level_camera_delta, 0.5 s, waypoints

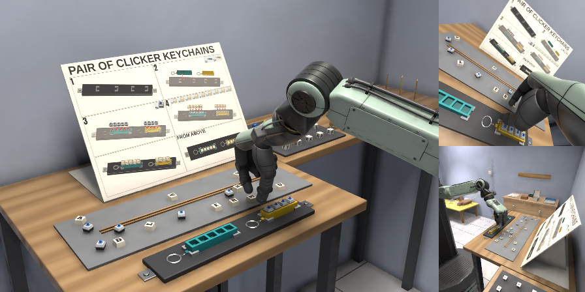R 67 426 823, 0 100 4, -52 -3 86, 10, tips 20 35 149, 21 77 150, 8 52 90, -13 49 79. Base. Camera 486, 0 38 93, 100 0 0

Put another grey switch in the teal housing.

R360512484495555501500t499501500i500499500m500500500r500500500 B500500500
